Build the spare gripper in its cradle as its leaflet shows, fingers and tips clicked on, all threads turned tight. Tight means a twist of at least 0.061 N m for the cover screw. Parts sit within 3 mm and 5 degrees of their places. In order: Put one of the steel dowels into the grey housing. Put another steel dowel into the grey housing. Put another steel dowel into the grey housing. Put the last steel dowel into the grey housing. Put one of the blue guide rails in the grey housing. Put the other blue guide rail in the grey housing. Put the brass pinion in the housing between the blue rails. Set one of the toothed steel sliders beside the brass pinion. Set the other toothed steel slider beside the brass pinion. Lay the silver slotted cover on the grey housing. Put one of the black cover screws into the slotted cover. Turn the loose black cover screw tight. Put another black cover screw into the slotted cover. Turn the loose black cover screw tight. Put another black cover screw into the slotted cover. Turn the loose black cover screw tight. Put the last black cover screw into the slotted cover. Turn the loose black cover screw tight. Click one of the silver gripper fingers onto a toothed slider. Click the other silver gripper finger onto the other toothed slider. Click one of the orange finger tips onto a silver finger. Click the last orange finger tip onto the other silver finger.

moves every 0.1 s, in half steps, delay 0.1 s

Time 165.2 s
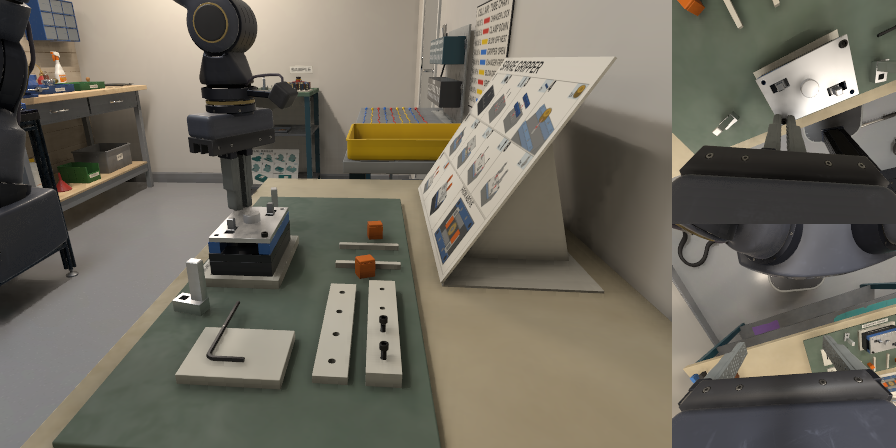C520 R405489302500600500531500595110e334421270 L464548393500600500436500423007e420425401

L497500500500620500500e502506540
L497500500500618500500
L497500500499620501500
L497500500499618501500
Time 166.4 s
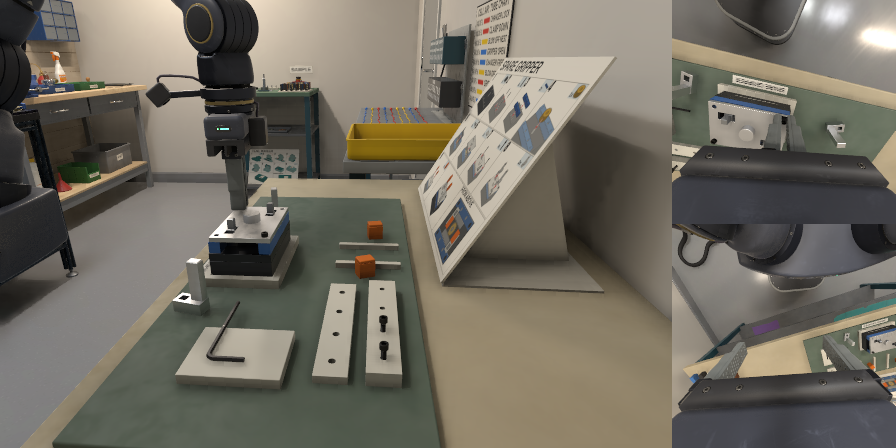C520 R405489302500600500531500595110e334421270 L464548393500600500506500600007e421429418

L497500500500622500500
L497500500500620500500
L499500499500618500500e504512525
L499500499500620500500
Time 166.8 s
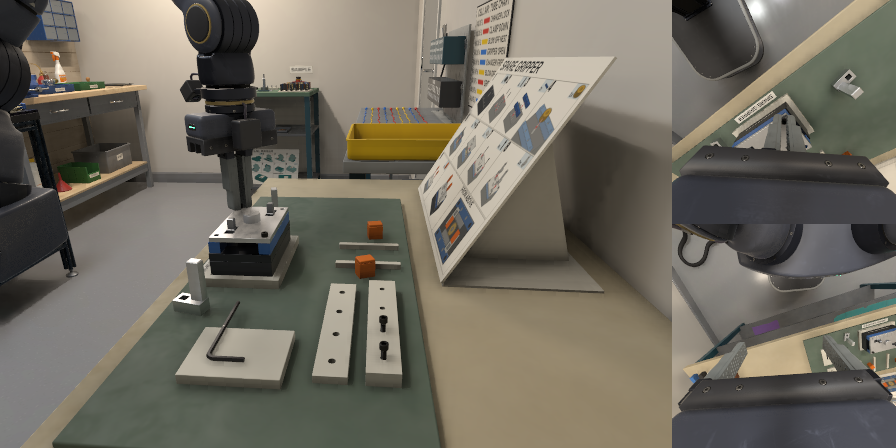C520 R405489302500600500531500595110e334421270 L464548394500600500586500552007e421431424

L499500499500620500500
L499500499500620500500
L497500500500618500500
L499500499500620500500
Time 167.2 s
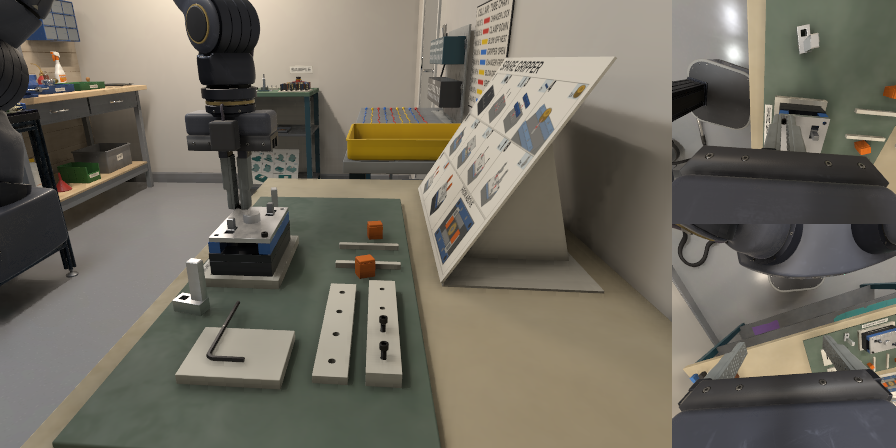C520 R405489302500600500531500595110e334421270 L464548394500600500598500481007e422433427

L499500499500622500500
L499500499500618500500
L499500499500612500510e502516525
L497500500500572500506
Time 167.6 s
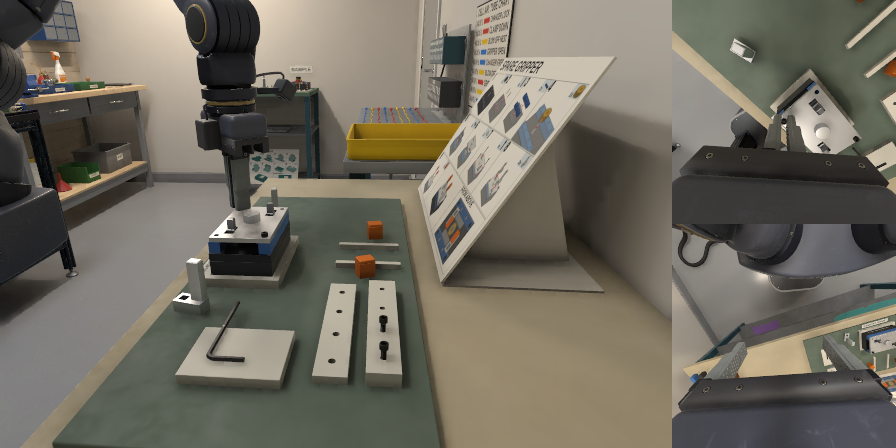C520 R405489302500600500531500595110e334421270 L464548394500600501541501409007e422436432

hold
hold
hold
L500498500499500499500
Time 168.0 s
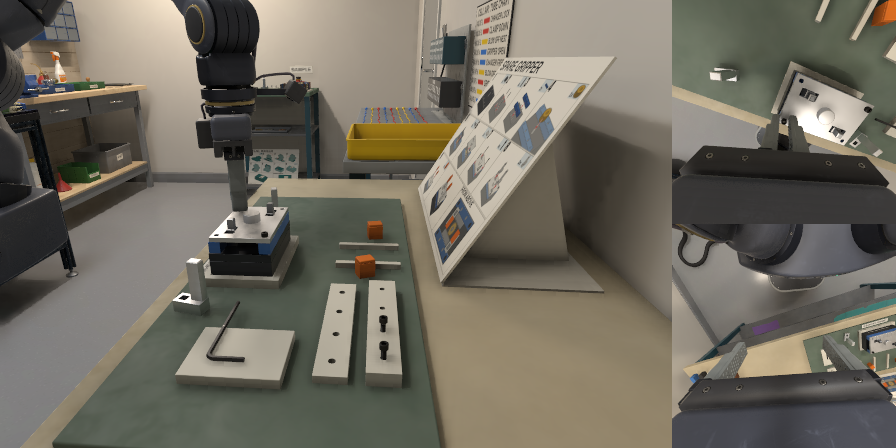C520 R405489302500600500531500595110e334422270 L464548394500600501520501402013e422437433

hold
hold
hold
L497498500500452500500
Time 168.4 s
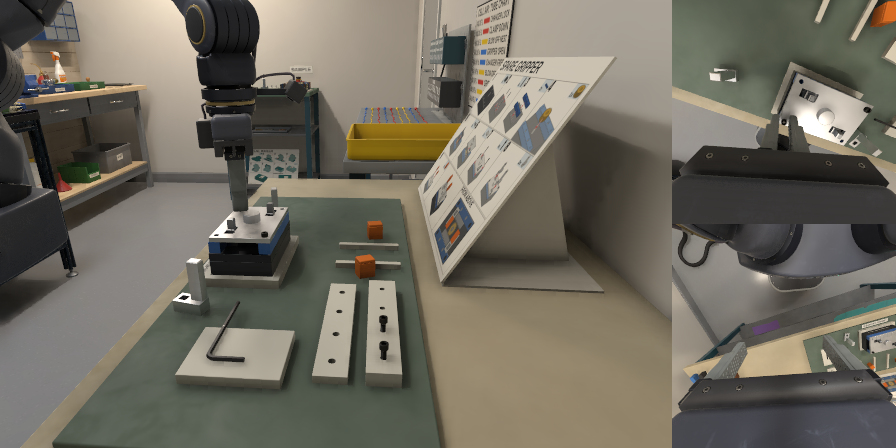C520 R405489302500600500531500595110e334422270 L465548394500600500520500402013e422437433

L497498500500406500500
L497498500500382500500
L497498500500380500500
L497498500500380500500
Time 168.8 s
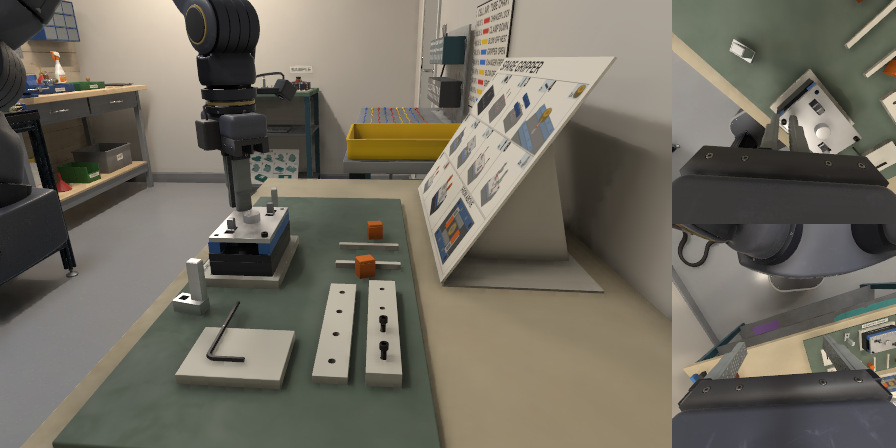C520 R405489302500600500531500595110e334422270 L464548394500600500573500432013e422434429

L497498500500378500500
L497498500500380500500
L499498499500382500500
L499498499500380500500
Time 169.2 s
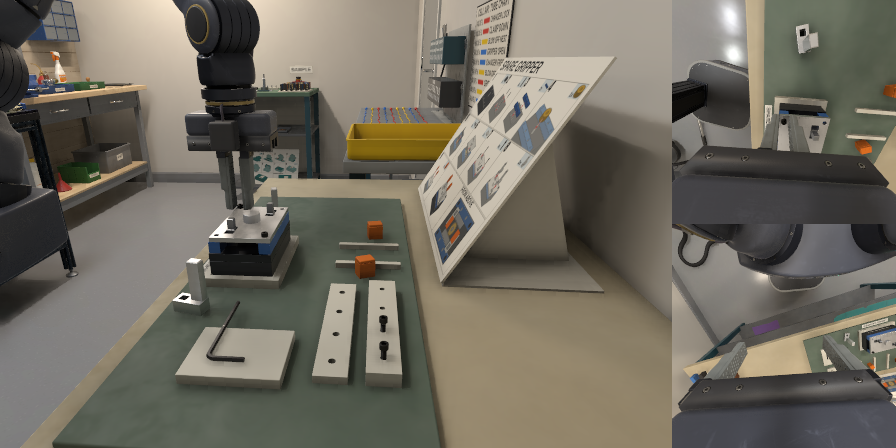C520 R405489302500600500531500595110e334422270 L464548394500600500600500500013e421432426

L499498499500380500500
L497498500500380500500
L497498500500380500500e500492484
L497498500500380500500
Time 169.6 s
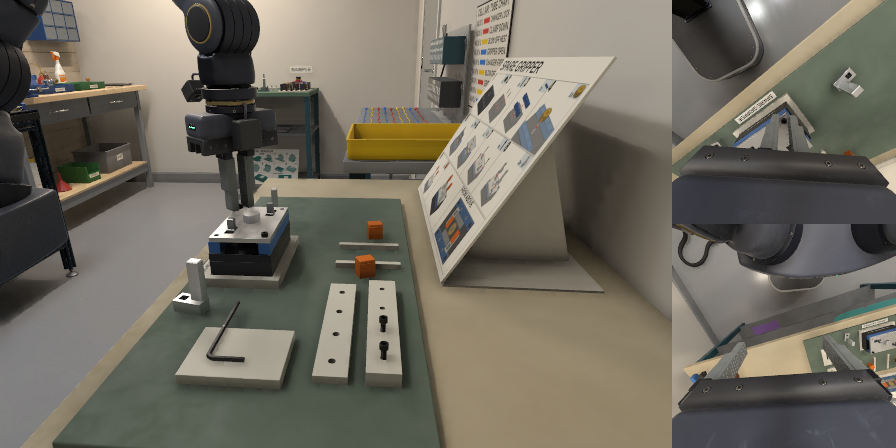C520 R405489302500600500531500595110e334422270 L464548393500600500566500575013e421430421

L497500500500380500500
L497500500500378500500
L497498500500380500500
L497498500500382500500
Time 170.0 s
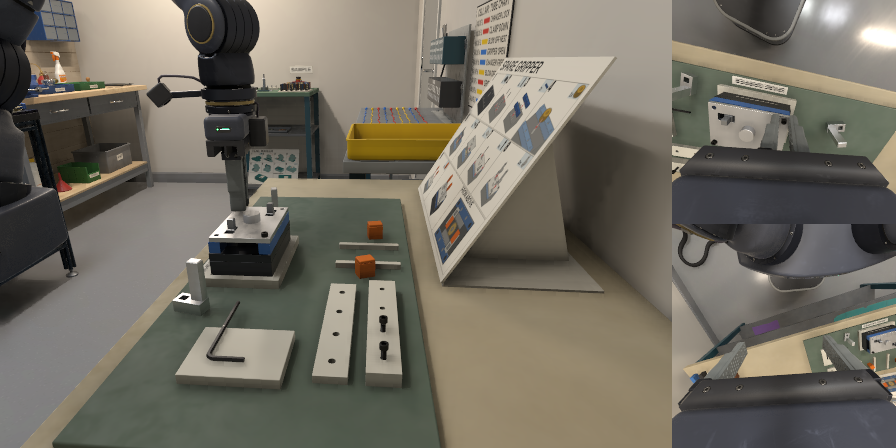C520 R405489302500600500531500595110e335421270 L464548393500600500487500599013e421429417

L499498499500380500500
L499498499500378500500
L500498500500378500500
L499498501501380499500e497496479
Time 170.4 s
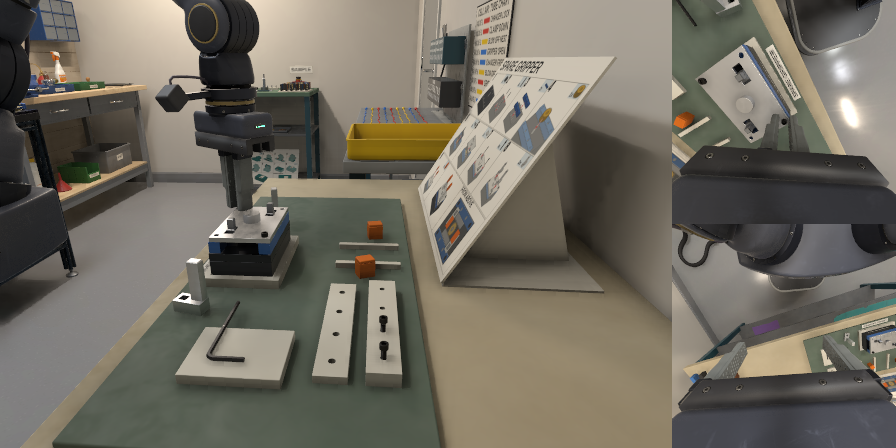C520 R405489302500600500531500595110e335421270 L464548393500600500417500556013e421427412

L499500501501380499500
L497500500500382500500
L497498500500380500500
L497498500500380500500
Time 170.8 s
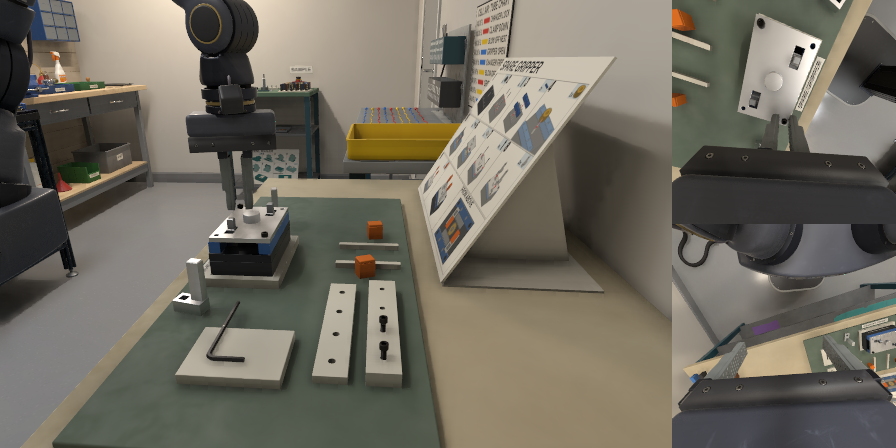C520 R405489302500600500531500595110e334422270 L464548393500600500403500474013e420426407

L497498500501390499487
L497498500501426499500
hold
L500500500500496500500
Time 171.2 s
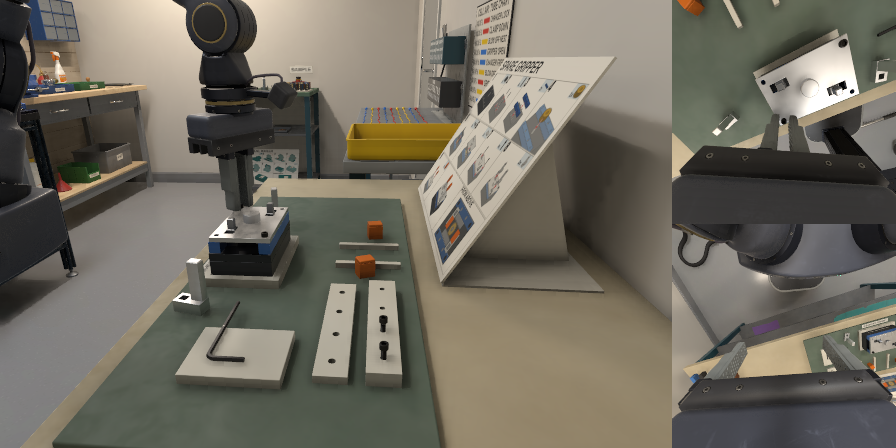C520 R405489302500600500531500595110e334421270 L464548393500600501445500417011e420425401

hold
hold
L500500500499508499500
L500500500499548499500
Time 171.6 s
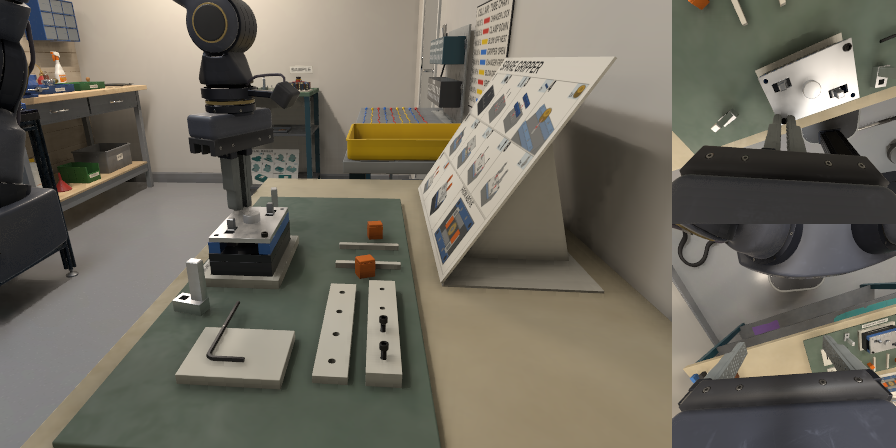C520 R405489302500600500531500595110e334421270 L464548393500600500445500416007e420425400

L499500499500592500500
L499500499500616500500
L499500499500620500500
L499500499497622500500
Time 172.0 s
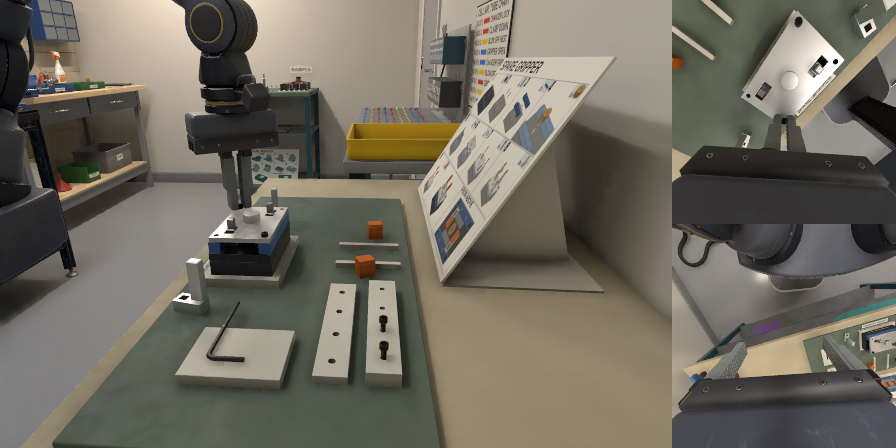C520 R405489302500600500531500595110e334421270 L464548393500600501407500463007e420425404

L497500500499622501500
L497500500500620500500e504508535
L497500500500618500500
L497500500500620500500
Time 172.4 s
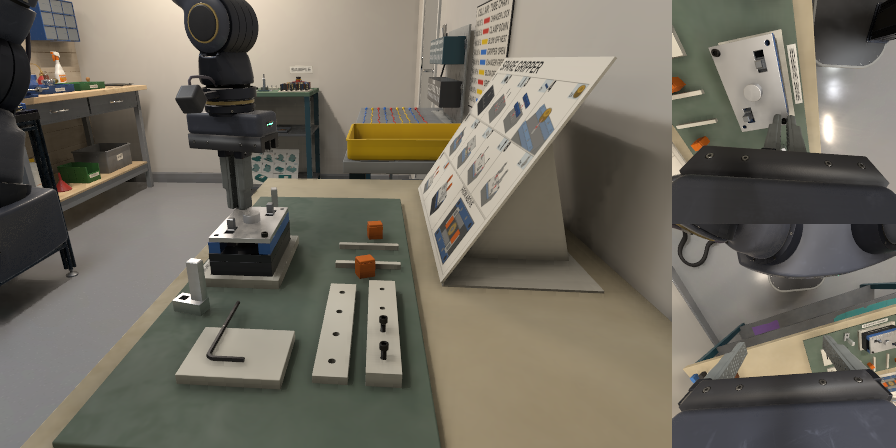C520 R405489302500600500531500595110e334421270 L464548393500600501411500545007e420427411

L497500500500622500500
L497500500500618500500
L497500500499618501500
L497500500499620501500
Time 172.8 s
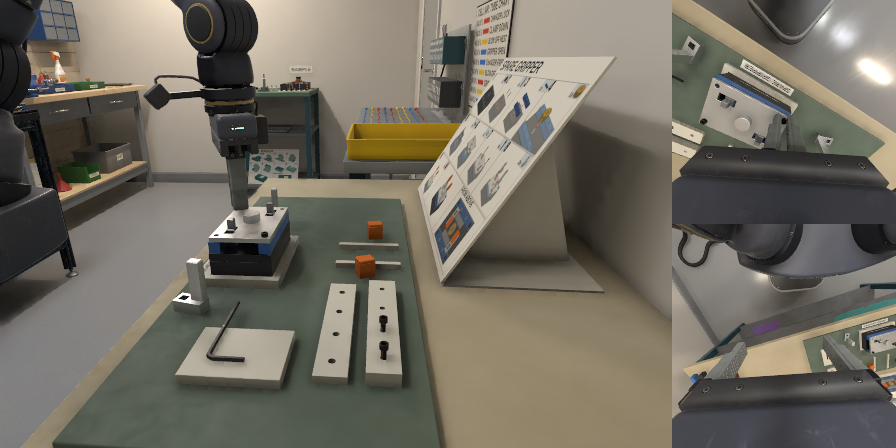C520 R405489302500600500531500595110e334421270 L464548393500600500476500597007e421428416

L497500500500618500500
L499500501500622500500
L499500501500620500500
L499500501500622500500
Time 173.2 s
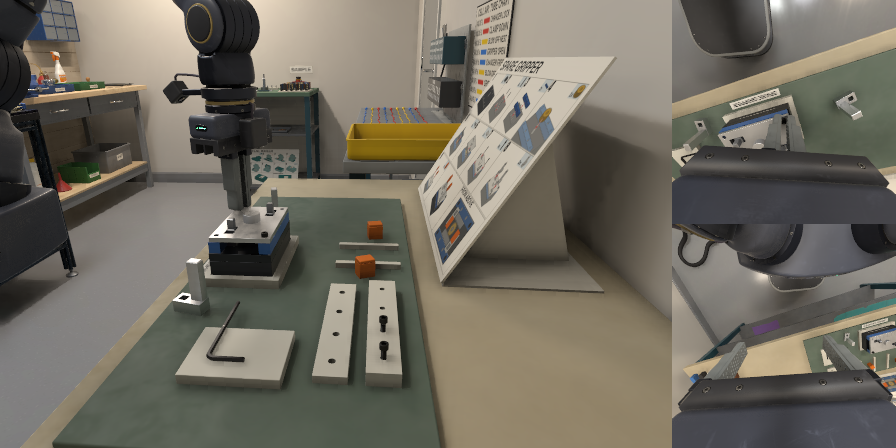C520 R405489302500600500531500595110e334421270 L464548393500600500557500582007e421430421

L499500501501620499500
L499500501501618499500
L499500501500618500500e503514527
L499500501500620500500
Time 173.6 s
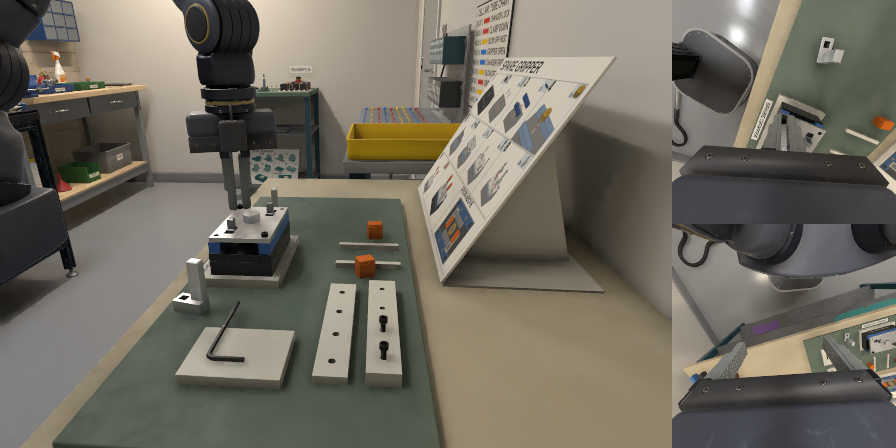C520 R405489302500600500531500595110e334421270 L464548393500600500599500513007e422432424

L499500501500622500500
L500500500500622500500
L500500500500618500500
L500500500500620500500
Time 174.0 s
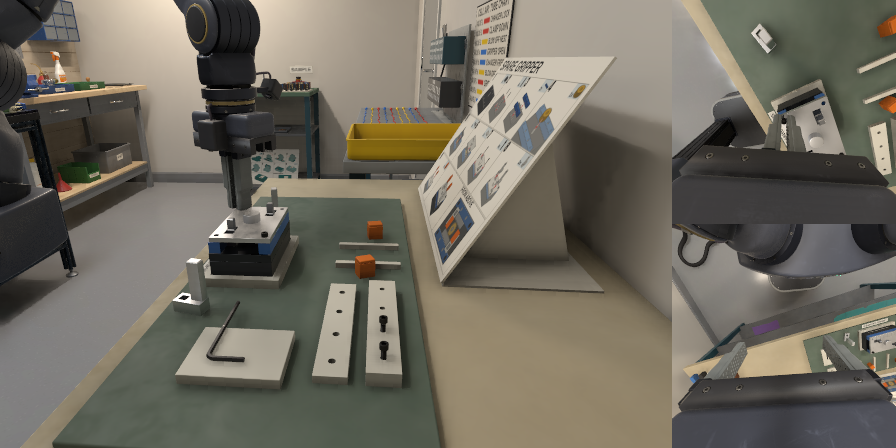C520 R405489302500600500531500595110e334421270 L464548393499600500574501433007e422434429

L500500500499612499510
L500500500499574499505
hold
hold
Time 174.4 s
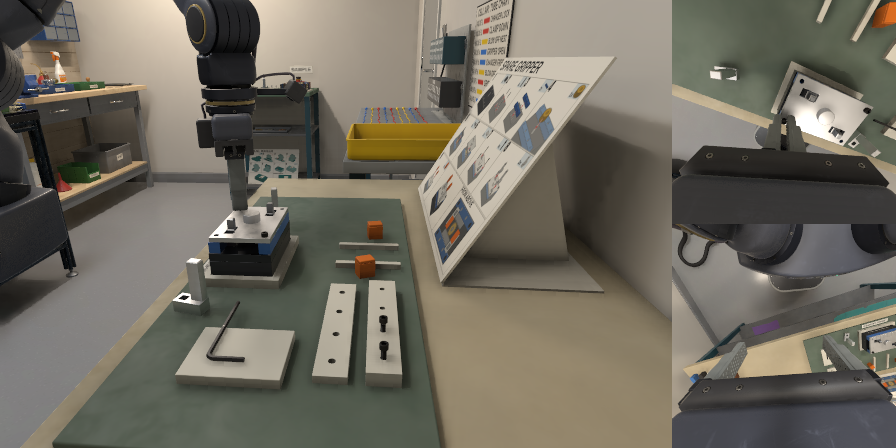C520 R405489302500600500531500595110e334421270 L464548394500600500520500402013e422437433

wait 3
L497498500
hold
hold
L497498500500454500500
